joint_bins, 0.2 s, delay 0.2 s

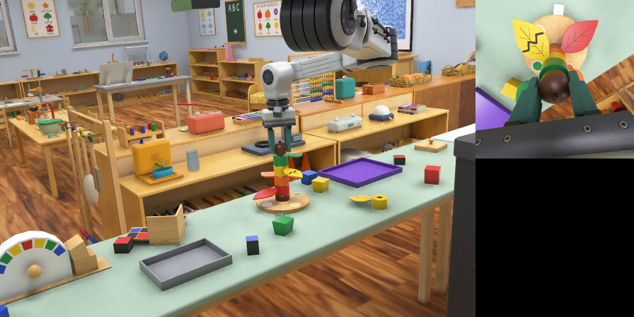R joints 65 78 -100 76 -99 78 -145, 823 -218 985, 0 0 -100, 39 92 0, 39. Torso joints 565. Base. Camera -352 521 1368, 86 -43 -28, -47 -88 -7

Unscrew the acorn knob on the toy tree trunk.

128 128 128 128 128 128 122 137 128 128 128 128
